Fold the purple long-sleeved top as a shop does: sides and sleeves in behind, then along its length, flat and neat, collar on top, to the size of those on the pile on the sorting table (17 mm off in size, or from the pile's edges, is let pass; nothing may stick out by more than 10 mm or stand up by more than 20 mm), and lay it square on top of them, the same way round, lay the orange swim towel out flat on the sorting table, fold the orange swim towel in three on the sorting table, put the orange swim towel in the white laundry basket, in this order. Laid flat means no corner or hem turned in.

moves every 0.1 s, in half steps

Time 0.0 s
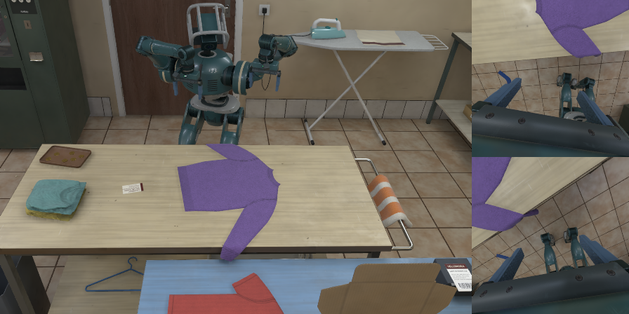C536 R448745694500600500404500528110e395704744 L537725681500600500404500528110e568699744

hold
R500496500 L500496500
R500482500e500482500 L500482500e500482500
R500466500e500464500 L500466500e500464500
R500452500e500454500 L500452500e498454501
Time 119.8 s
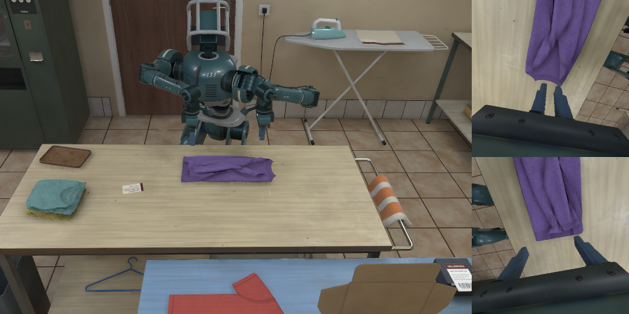C536 R461761628500600501509501400090e409711681 L536756627500600500492500600016e590728672

B495504553
B494504563
B494505570
B493505575
B493505578
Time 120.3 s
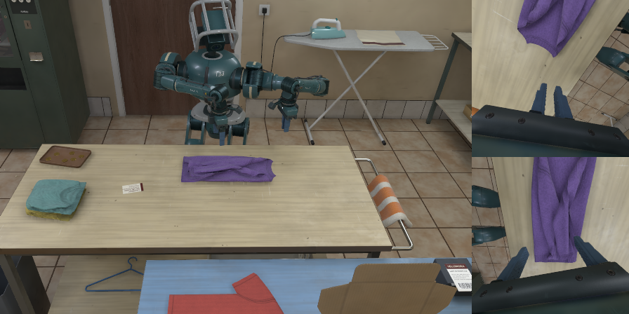C536 R491761630500600501531501405090e428712670 L565756647500600500469500595016e607728703

B493505580
B493505578
B494505575
B494505569
B495504562
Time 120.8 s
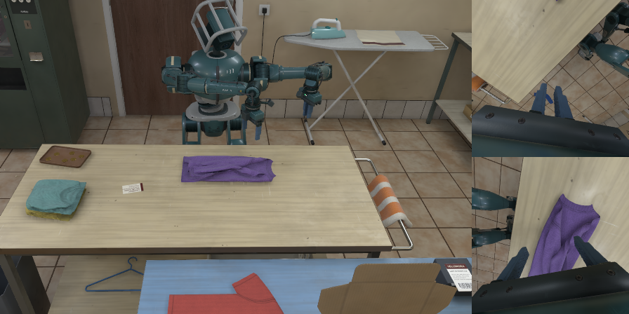C536 R526761642499600500556501417090e455712663 L592756678500600500444500583016e617728743

B495504552
B496503542
B497502530
B499501518
hold
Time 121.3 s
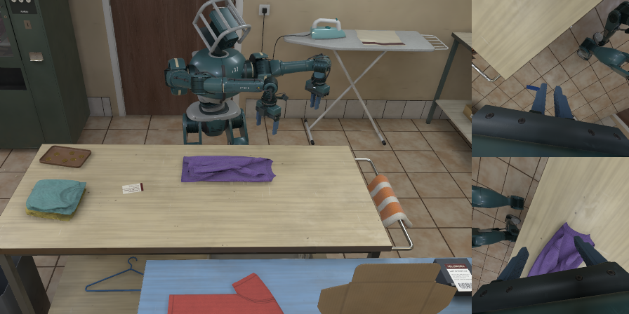C536 R541761651499600500567501426090e468711662 L602756696500600500433500574016e617728764

hold
hold
hold
hold
R484500494500502500492 L489500485500502500540
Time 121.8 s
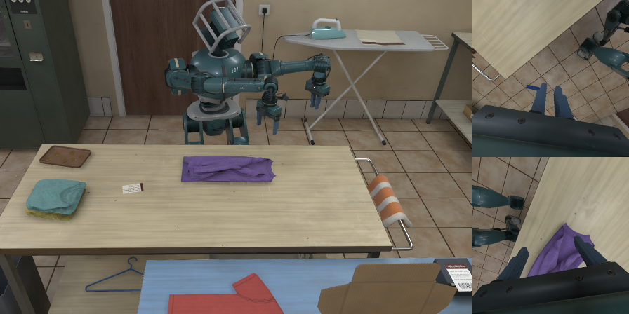C536 R541761651499600500567501426090e468712662 L602756696500600500433500574016e617728764

R466500487499506503500 L475500469500506500540
R444500479497508503500 L460500450500508500540
R429502475497510503492 L451502436500510500540
R421502472498512505500e429490475 L446504430500512500540
R421502472498514505492e432488480 L444504429500514500540
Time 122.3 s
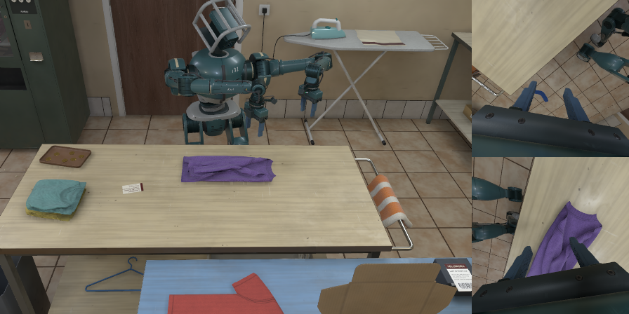C536 R527762646497600498561501421074e454710656 L592757683501600500439500579053e617720751

R424502473498514505500e436488485 L443506431498514501537
R423504471498514505492 L443506431498514501500
R423506471499514507500 L443508431500514500500
R423508471499514507492 L443510431500514500500e471470425
R426508472497514508500 L442512434498514501500
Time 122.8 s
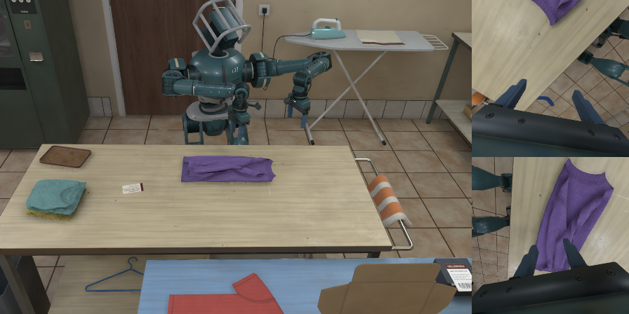C536 R505763638491600497550502413050e437709652 L575759663500600501450500587090e611711731

R426508472496514506495 L441514437498514501500
R428510471496516506500e445498499 L441516437498516501500
R428514471498516505500e450498501 L439518438500516500500
R430514470497516508500 L437520438498516501500
R430516470497518508500 L439524442498518501500
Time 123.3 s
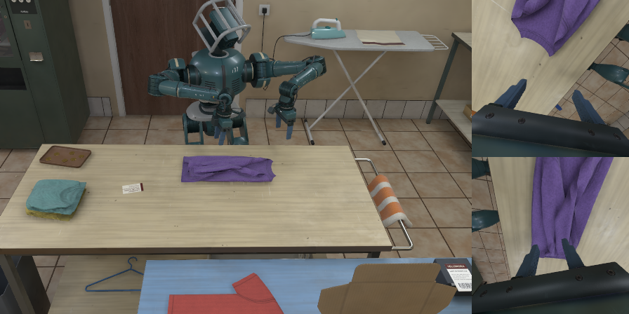C536 R486766631485599496537502407045e423709652 L559764647500600500463500593090e600709712

R432520471497518508500 L437526443498518501500e452504438
R435522472497518508500 L436530446500518500500e446504439
R437524472497520508500 L435532448500520500500
R438528471495520509500 L435536453500520500500
R444532473495520509500 L433540458498520501500
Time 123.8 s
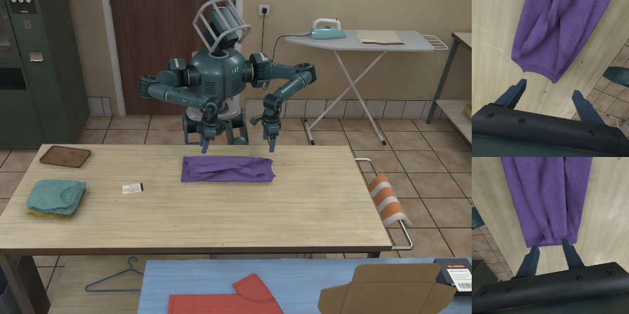C536 R468773624477597496519501402045e413712653 L542772633500600501480499598090e586712696

R448538473495520509500e483508501 L435546463498522501500
R458550475497520512500 L443556471498520501500
R467562480498516514500 L451564478498516501500
R479560488499512512500 L466560487500510500500e473526479
R486546493499508507500 L477544493500508500500e481516487
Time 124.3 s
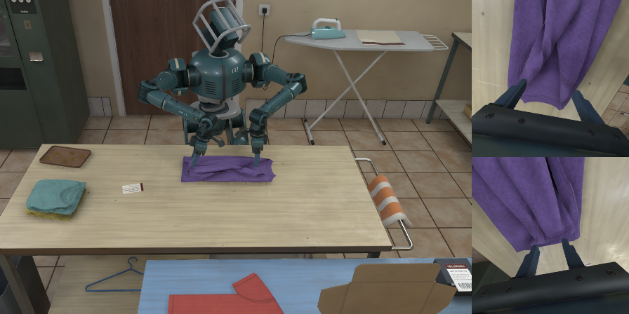C536 R459787619467594499505500400045e412717652 L529787628500600501495499600090e575719686

R494524496 L489522496
L497508499
R500500500500500500500
hold
L500500500
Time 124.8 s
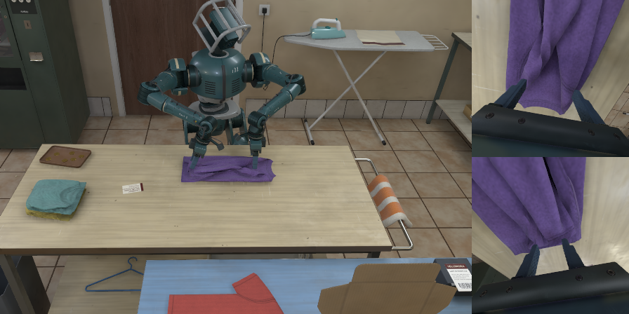C536 R459789618466594499504500400045e412719651 L528789627500600500496500600090e574721685

R502504499 L500504500
R502508499 L500508500
R500514500 L500516500
R500518500 L500520500
R500522500 L500522500
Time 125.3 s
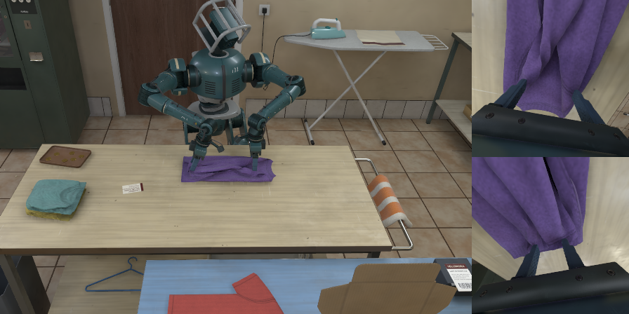C536 R459792618466594499504500400045e412720651 L528792627500600500496500600090e574722685

R500520500 L500522500
R500520500 L500522500
R500520500 L500522500
R500518500 L500518500
R500512500 L500512500
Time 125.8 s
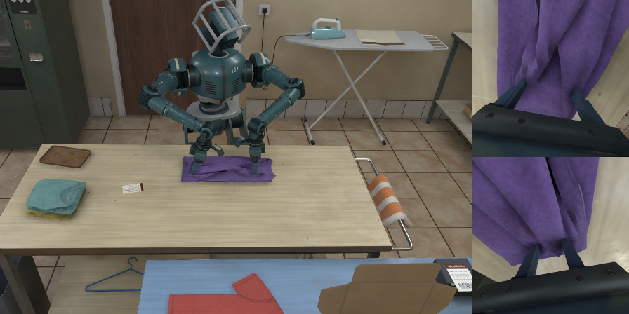C536 R459797618466594499504500400045e413723650 L528797627500600500496500600090e574725684

R500506500 L500506500
hold
hold
hold
R500504491500492500500 L498502510500492500500
R502504479500484500500 L494502520500484500500
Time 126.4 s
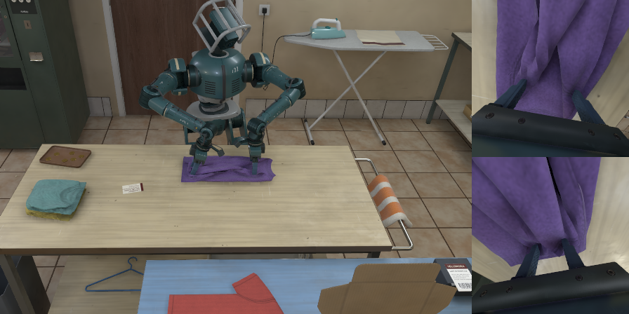C536 R459797617466594498508500400045e413723650 L528798629500600500492500600090e574725685

R502504475498480501500 L493502527500480500500
R502504475498480501500 L493502527500480500500e510486507
R505504476500478500500 L492502526500478500500
R505504476500478500500 L492504526502478499500
R506504475500480500500 L491504524502480499500
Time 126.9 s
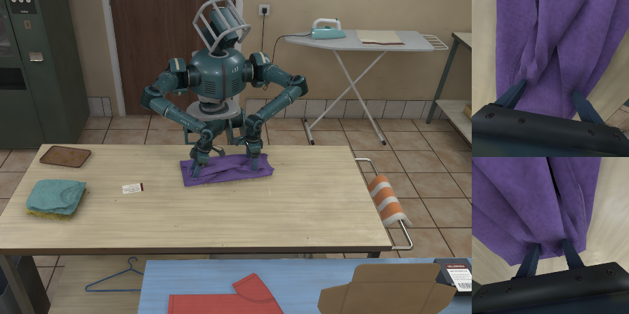C536 R460797612467594492524501403045e415724650 L526798635500600500475500597090e577723686

R507504477497480499500 L489502525500480500500
R509504476497478499500 L487502525500480500500
R510502478497478499500e508498499 L487502525501480502500
R510504478500480500500e511494500 L487504524501480502500
R510504478500480500500 L487502524500478500500
